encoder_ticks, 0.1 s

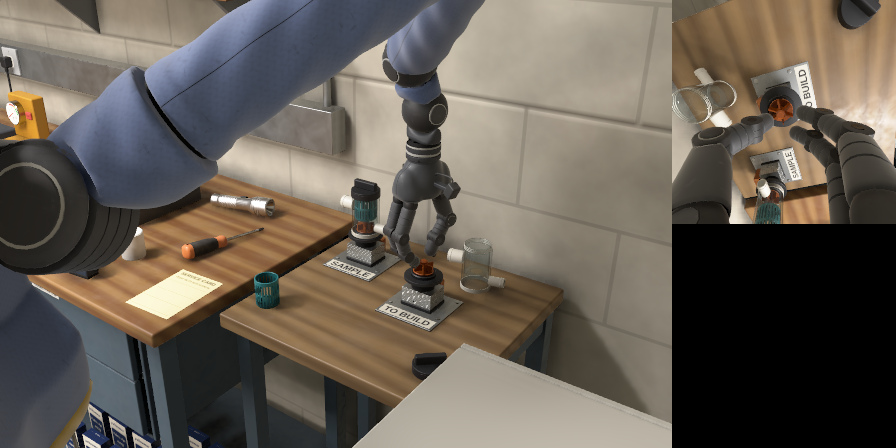R joints -26 129 2 114 -49 20 -1, 616 -590 117, 1 0 -100, -67 74 -1, 24, tips 0 -25 177, 15 25 178, -15 18 178. Torso joints 677. Camera -562 -653 726, 89 16 -43, 17 -98 -2
1750,3513,2066,3340,1490,2270,2035,24,0,-25,177,15,25,178,-15,18,178,677

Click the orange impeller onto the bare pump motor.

1770,3510,2058,3360,1483,2267,2042,25,0,-25,177,15,24,178,-15,23,178,676
